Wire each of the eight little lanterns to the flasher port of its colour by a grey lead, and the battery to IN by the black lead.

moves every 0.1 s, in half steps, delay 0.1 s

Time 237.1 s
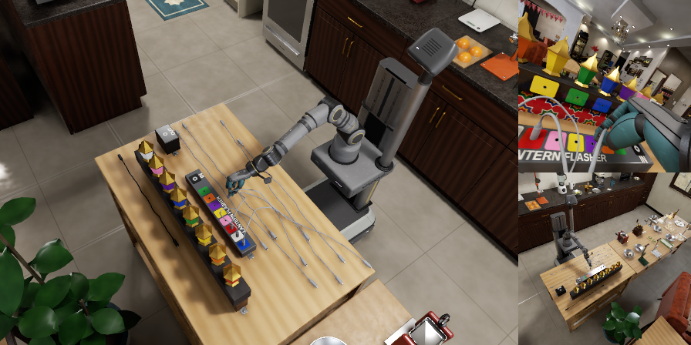C553 R495831472472589465406468492000t513535604i514542605m505538553e590783544

R517502575547488509500
R516504577547490509500
R513508578547490509500
R511510577546490507500
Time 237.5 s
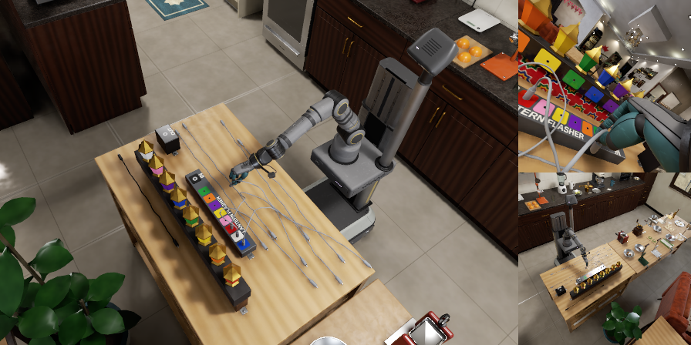C553 R497832485468594487409466477000t513535604i514542605m505538553e595778548

R511514577547488505500
R510518576547488503500
R509522578547488503500
R508522575548488501500
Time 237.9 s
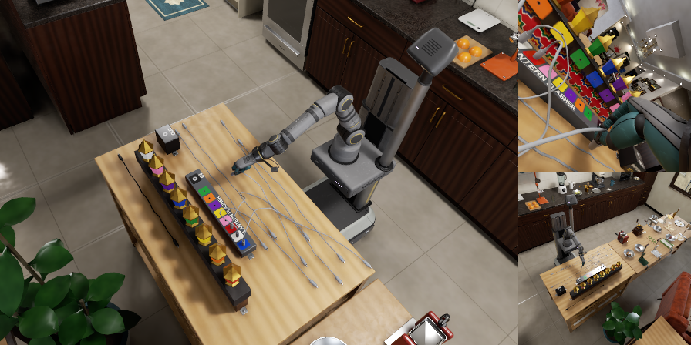C553 R499834498465593508412470465000t513535604i514542605m505538553e599775551

R505526576547490500500
R502528574543490499500
R497532570539492497500
R493534565538492496500
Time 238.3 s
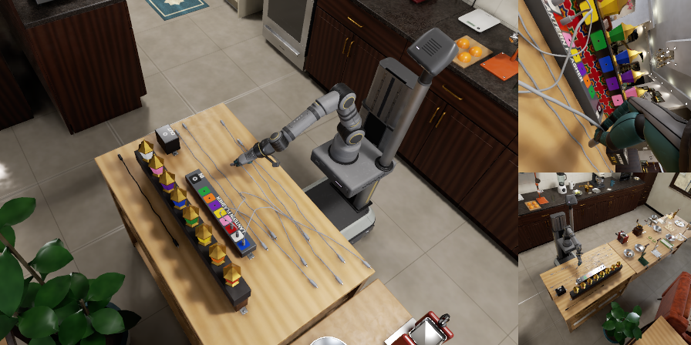C553 R500838513462587533415482450000t512535604i514542605m505538553e601774553

R489536559534492494500
R489542555529492494500
R495544538523494494500
R502544514515496496500
